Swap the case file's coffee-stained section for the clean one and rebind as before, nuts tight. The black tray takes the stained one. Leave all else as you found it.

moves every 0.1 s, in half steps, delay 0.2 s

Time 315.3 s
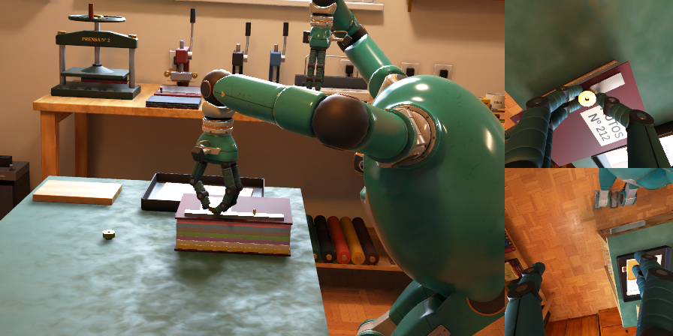C515 R547568739500600500479500402126t500425646i512574647m488574647e577541800 L487613598500600500411500545019t500518645i512482647m488482647e540558545

L499498498502390499500t500505501
L499498498502390499500t500502501i500498500m500498500
L501502498502390499500
L501500498502390499500
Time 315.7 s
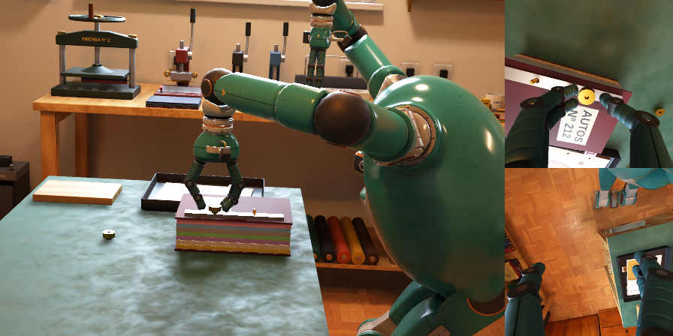C515 R547568739500600500479500402126t500425646i512574647m488574647e577541800 L486613598499600500405500469031t500525645i512476646m488476647e540556545

L502500499500390500500
L502500499500390500500
L502500499502390499500
L502500499502390499500
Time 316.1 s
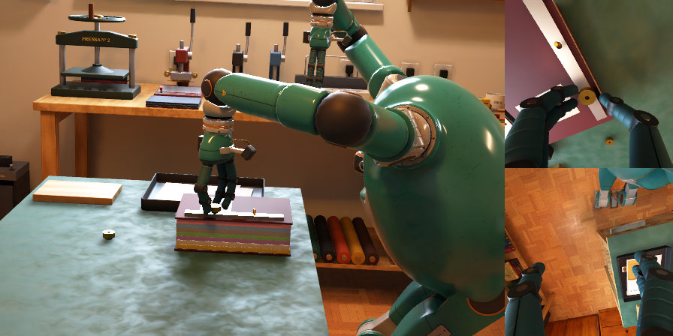C515 R547568739500600500479500402126t500425646i512574647m488574647e577541800 L487613597500600500457500410031t500524646i512476646m488476647e541556545

L502500499502390499500
L502500501502390499500
L502500501500388500500
L501500502500390500500
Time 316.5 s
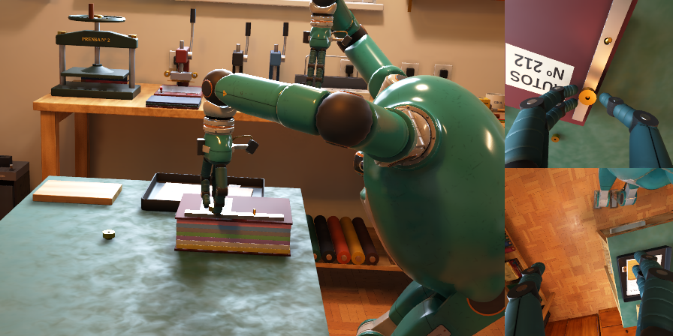C515 R547568739500600500479500402126t500425646i512574647m488574647e577541800 L487613597500600500537500407031t500524646i512476646m488476647e541556545

L501500502502390501500
L501500502502390501500
L502500501502390499500
L501500502502390499500
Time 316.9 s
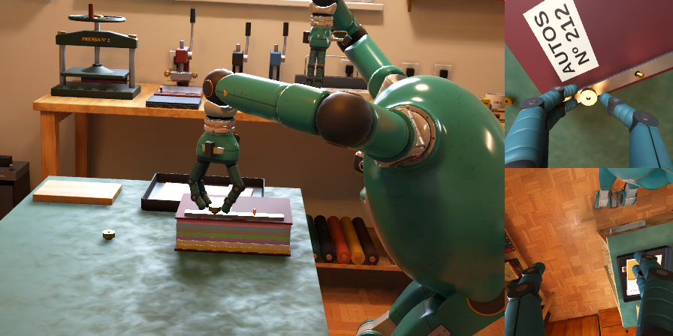C515 R547568739500600500479500402126t500425646i512574647m488574647e577541800 L487613598500600500593501463031t500524646i512476646m488476647e541556545

L499500502500390500500e499494502
L499500502500390500500
L499498502502390499500
L500500500502390499500
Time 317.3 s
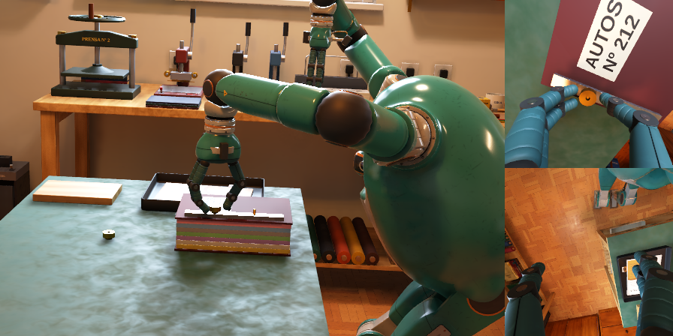C515 R547568739500600500479500402126t500425646i512574647m488574647e577541800 L487613598500600500591500542031t500524646i512476646m488476647e541556545

L498500501502390499500
L498500501500390500500
L498500501500390500500
L498500501501388502500
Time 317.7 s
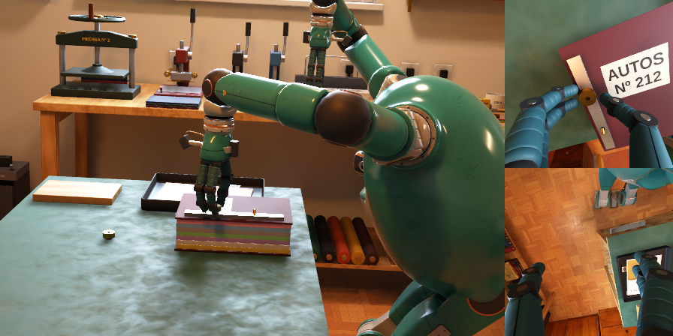C515 R547568739500600500479500402126t500425646i512574647m488574647e577541800 L487613598500600500531500595031t500524646i512476646m488476647e541556545

L498500499502396501500
L499500498502436499500
L500500500500476500500
hold
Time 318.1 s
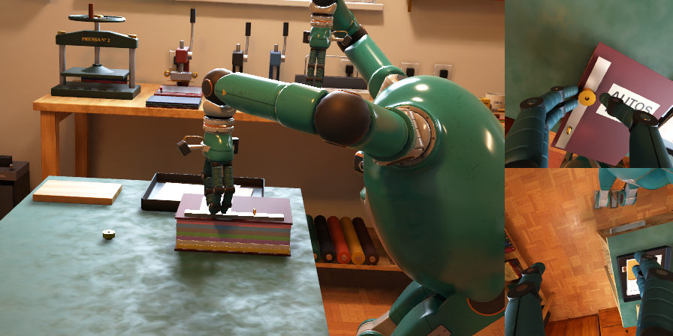C515 R547568739500600500479500402126t500425646i512574647m488574647e577541800 L487613598500600500457500590031t500524646i512476646m488476647e540556545

L500500500
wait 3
L502502499
hold
hold
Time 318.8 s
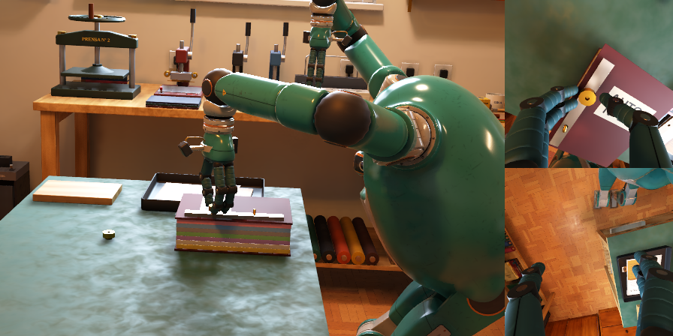C515 R547568739500600500479500402126t500425646i512574647m488574647e577541800 L487613598500600500453500588031t500524646i512476646m488476647e540556545

hold
L498500501500502500500t500491500i500508500m500509500
L498502501500506500500t500489500i500511500m500512500
L500502500500518500500t500496498i500503499m500503499
L500502500500536500500t500486494i500510496m500510496
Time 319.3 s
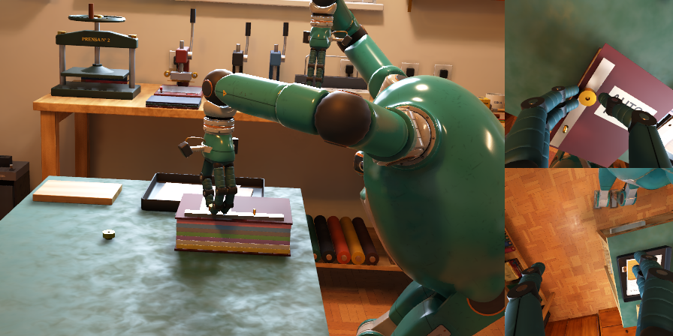C515 R547568739500600500479500402126t500425646i512574647m488574647e577541800 L487613598500600500454500589024t500520646i512480646m488480647e541556545

L500502500499566498500t500474486i500519491m500519491
L502500499498594499500t500467480i500526488m500525488
L501498498498608501500t500469481i500524489
L501498498500610500500t500469481m500525488
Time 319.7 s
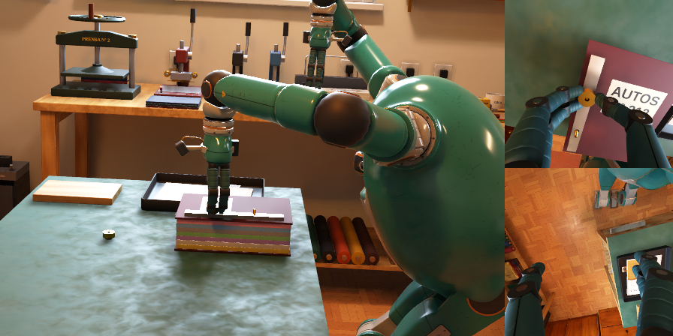C515 R547568739500600500479500402126t500425646i512574647m488574647e577541800 L487613598500600500490500599014t500516644i512484645m488484645e540557545

L501498498500610500500t500469482
L501498496500610500500
L501498496498610501500
L499498496498610501500
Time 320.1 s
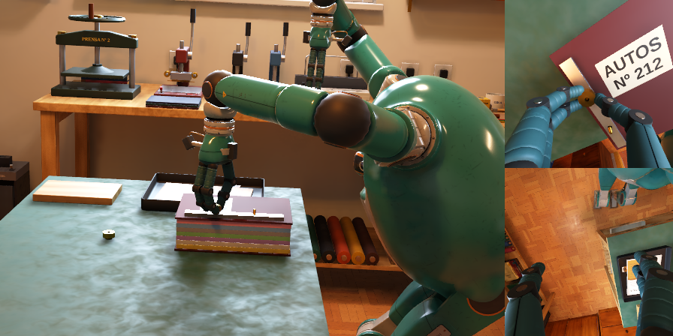C515 R547568739500600500479500402126t500425646i512574647m488574647e577541800 L488614598500600500565500576013t500515644i512485645m488485645e540557545

L499498496500610500500
L499498496500610500500
L497498497500610500500e504494499
L497498497498610501500
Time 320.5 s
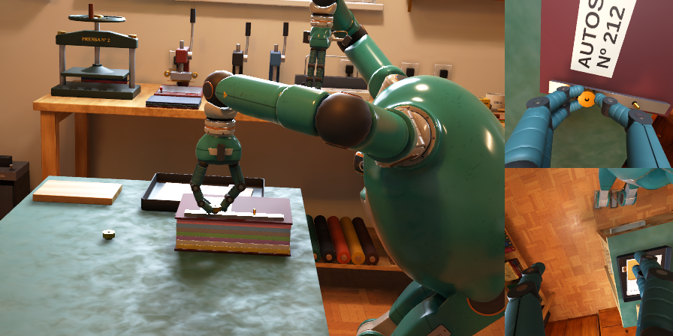C515 R547568739500600500479500402126t500425646i512574647m488574647e577541800 L488614598501600500600499505013t500515644i512485645m488485645e541557545

L497498497499610502500
L497498497500610500500
L496496499500610500500
L496496499498610501500
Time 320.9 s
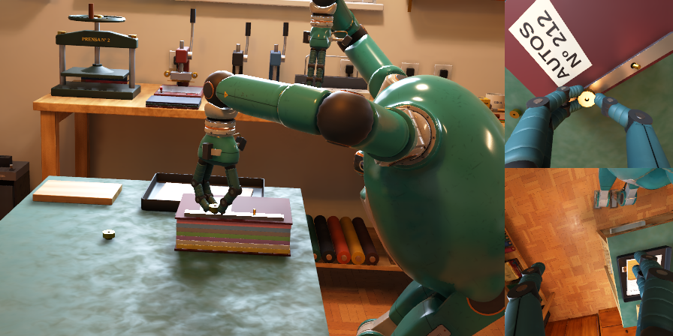C515 R547568739500600500479500402126t500425646i512574647m488574647e577541800 L488614597500600500572500430013t500515644i512485645m488485645e541556545

L496498499498610501500
L496496501498610501500
L496496501500610500500
L496498501500612500500
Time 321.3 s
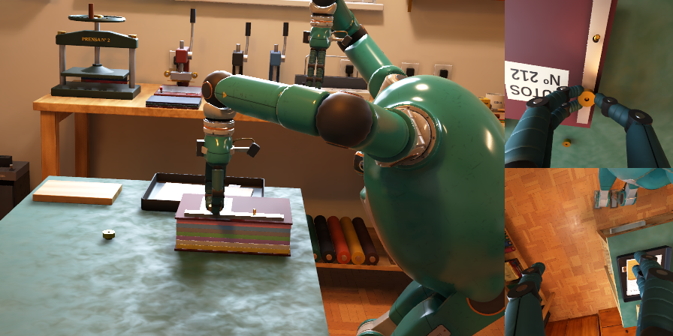C515 R547568739500600500479500402126t500425646i512574647m488574647e577541800 L487614597500600500499500400013t500515644i512485645m488485645e541557545

L499496502498612501500
L499496502498612501500e499494502
L499498502500610500500
L501496502500610500500
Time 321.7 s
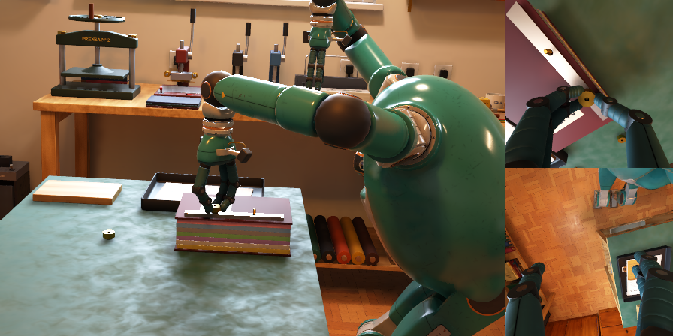C515 R547568739500600500479500402126t500425646i512574647m488574647e577541800 L487614597500600500427500432013t500515644i512485645m488485645e541557545

L501496502498612501500
L501498502498612501500
L502498501498612501500
L502496499500604500500
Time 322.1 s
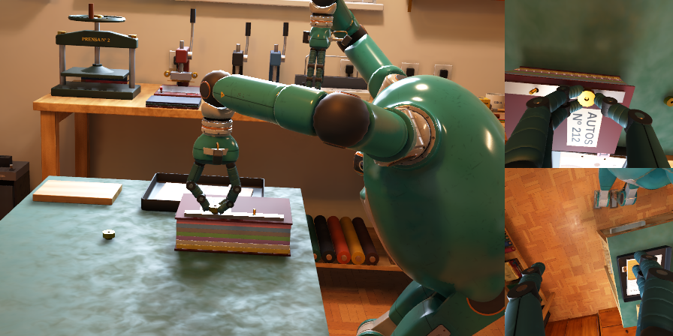C515 R547568739500600500479500402126t500425646i512574647m488574647e577541800 L486614598500600500400500507013t500515644i512484645m488485645e540557545

L502496499500566500500
L501498498501526502500
Li500525488
hold
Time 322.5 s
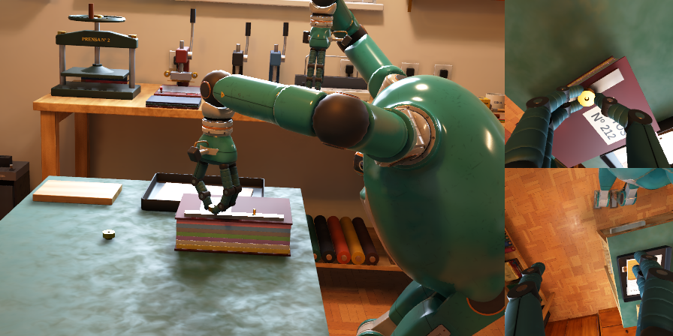C515 R547568739500600500479500402126t500425646i512574647m488574647e577541800 L487614598500600500421500561013t500515644i512484645m488485645e540557545

L499496498t500476488i500519492m500518492
Lt500492497i500507498m500506498
Lt500501500i500499500m500499500
Lt500502500i500498500m500498500
Lt500503500i500497500m500497500
Lt500503500i500497500m500497500
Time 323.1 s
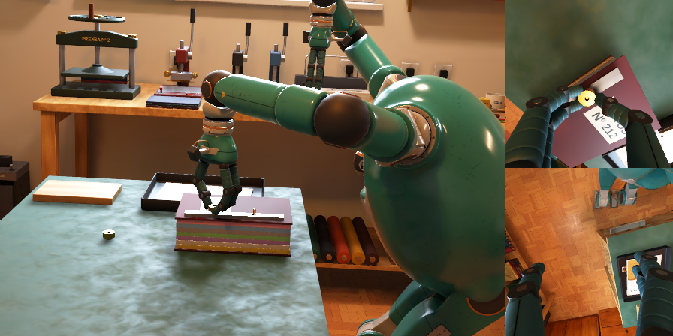C515 R547568739500600500479500402126t500425646i512574647m488574647e577541800 L487613598500600500422500562016t500516644i512483646m488484646e540557545

Lt500510500i500491500m500490500
Lm500488500
Lt500507501
Lt500503501i500497501m500497501
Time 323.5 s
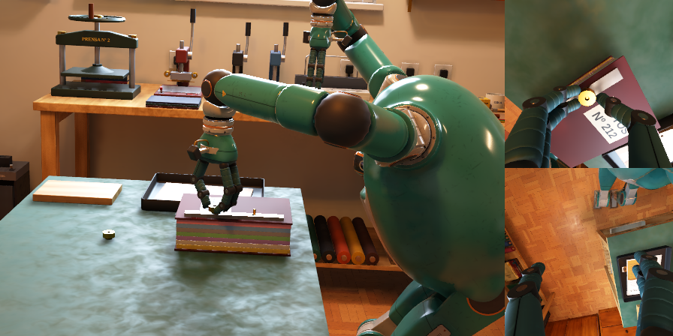C515 R547568739500600500479500402126t500425646i512574647m488574647e577541800 L487613598500600500422499562025t500521645i512479646m488479646e540557545

hold
Lt500501500
Lm500501500
hold
L500498500
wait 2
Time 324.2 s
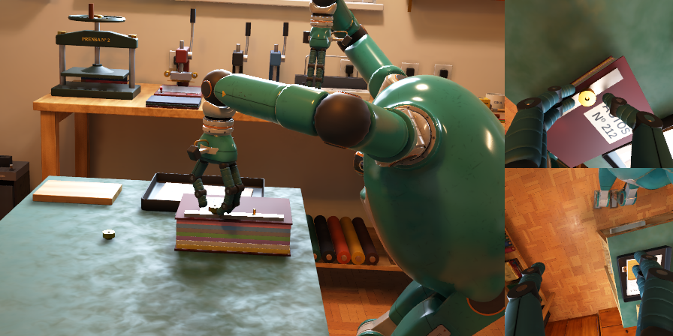C515 R547568739500600500479500402126t500425646i512574647m488574647e577541800 L487613598500600500422499562040t500529645i512472647m488472647e540557545

L500494500
L500486500500496500500
L500472500500478500500
L498462501499456498500
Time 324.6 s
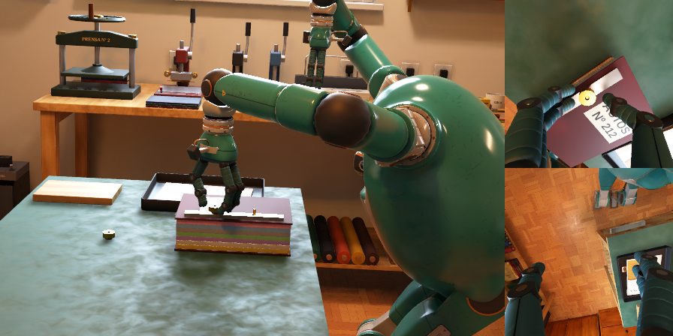C515 R547568739500600500479500402126t500425646i512574647m488574647e577541800 L487612598500600500422499562040t500529645i512472647m488472647e540557545

L482460503500428500500
L462466507500406500500
L441480511502396499500e450514527
L429494512502394499500
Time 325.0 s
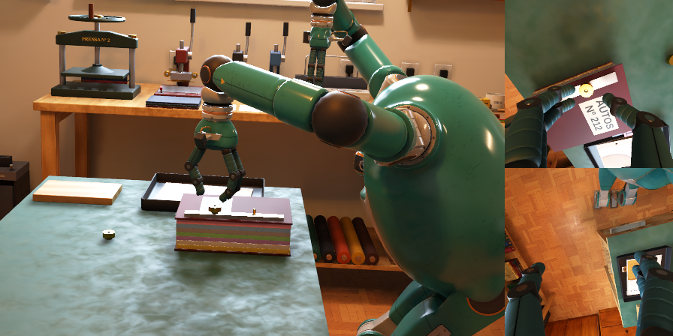C515 R547568739500600500479500402126t500425646i512574647m488574647e577541800 L485605598500600500406500534040t500529645i512472647m488472647e538557546

L424498511500394500500
L424500511500394500500
L425500513500394500500
L425502513501394502500
